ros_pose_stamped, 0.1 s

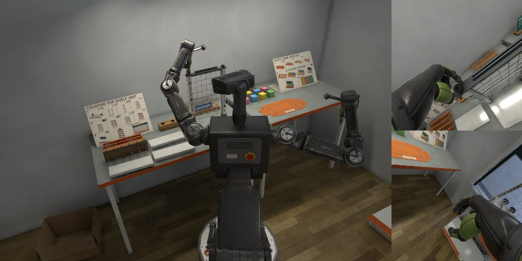R 290 -582 1006, 7 -5 -100, 86 -50 8, 42, tips 15 18 124, 24 75 125, 6 75 125, -10 40 66, -21 39 59. L 596 313 1195, 0 0 -100, -91 -42 0, 2, tips 3 -35 124, 28 -60 126, 6 -44 69, -10 -42 61, -21 -41 56. Base. Camera -1066 41 1798, 84 13 -53, 11 -99 -7
right_pose: {position: {x: 0.2900, y: -0.5815, z: 1.0059}, orientation: {x: 0.866, y: 0.498, z: 0.018, w: 0.036}}
right_gripper: {position: 0.0420}
right_thumb: {thumb_x: 0.0146, thumb_y: 0.0181, thumb_z: 0.1242}
right_index: {index_x: 0.0238, index_y: 0.0751, index_z: 0.1253}
right_middle: {middle_x: 0.0059, middle_y: 0.0752, middle_z: 0.1251}
right_ring: {ring_x: -0.0098, ring_y: 0.0401, ring_z: 0.0657}
right_little: {little_x: -0.0212, little_y: 0.0395, little_z: 0.0591}
left_pose: {position: {x: 0.5959, y: 0.3134, z: 1.1949}, orientation: {x: -0.843, y: 0.538, z: -0.001, w: 0.002}}
left_gripper: {position: 0.0019}
left_thumb: {thumb_x: 0.0032, thumb_y: -0.0353, thumb_z: 0.1242}
left_index: {index_x: 0.0277, index_y: -0.0602, index_z: 0.1260}
left_middle: {middle_x: 0.0064, middle_y: -0.0442, middle_z: 0.0695}
left_ring: {ring_x: -0.0103, ring_y: -0.0417, ring_z: 0.0615}
left_little: {little_x: -0.0214, little_y: -0.0407, little_z: 0.0560}
base: {forward: 0.0000, left: 0.0000, turn_left: 0.000}

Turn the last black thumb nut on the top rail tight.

right_pose: {position: {x: 0.2902, y: -0.5814, z: 1.0060}, orientation: {x: 0.866, y: 0.498, z: 0.017, w: 0.036}}
right_thumb: {thumb_x: 0.0147, thumb_y: 0.0176, thumb_z: 0.1242}
right_index: {index_x: 0.0237, index_y: 0.0752, index_z: 0.1253}
right_middle: {middle_x: 0.0056, middle_y: 0.0760, middle_z: 0.1251}
right_ring: {ring_x: -0.0098, ring_y: 0.0404, ring_z: 0.0658}
right_little: {little_x: -0.0209, little_y: 0.0395, little_z: 0.0592}
left_pose: {position: {x: 0.5961, y: 0.3140, z: 1.1943}, orientation: {x: -0.843, y: 0.538, z: 0.000, w: 0.002}}
left_gripper: {position: 0.0031}
left_thumb: {thumb_x: -0.0018, thumb_y: -0.0333, thumb_z: 0.1242}
left_index: {index_x: 0.0317, index_y: -0.0612, index_z: 0.1250}
left_middle: {middle_x: 0.0064, middle_y: -0.0442, middle_z: 0.0696}
left_ring: {ring_x: -0.0103, ring_y: -0.0416, ring_z: 0.0614}
left_little: {little_x: -0.0210, little_y: -0.0407, little_z: 0.0562}
base: {forward: 0.0002, left: -0.0001, turn_left: 0.000}
